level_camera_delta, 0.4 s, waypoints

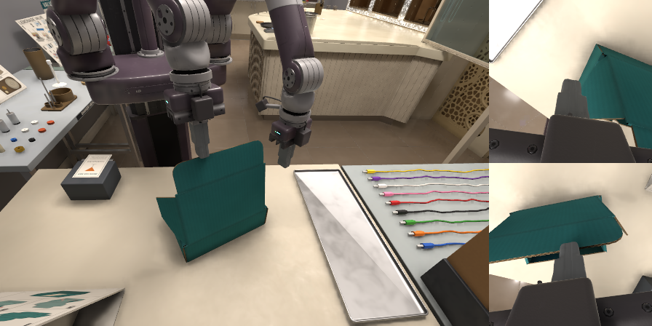R -71 279 369, 8 99 -14, -86 0 -52, 0. L 127 374 463, 0 100 0, -75 1 -66, 0. Base. Camera 581, 4 64 77, 100 -6 0

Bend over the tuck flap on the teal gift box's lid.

R483539529512499508501 L501501499500501500501 B500500500
